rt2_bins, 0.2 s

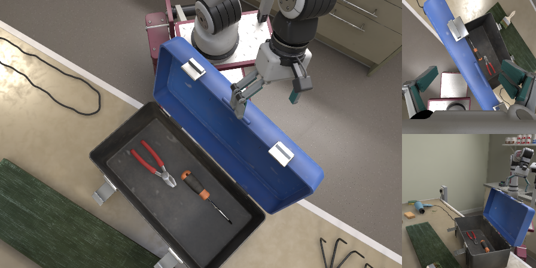R 591 8 1438, 39 -17 -91, 7 -97 21, 120. Camera 792 -175 2097, -24 6 -97, 18 98 2

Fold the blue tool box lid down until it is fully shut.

0 130 131 125 132 131 137 0
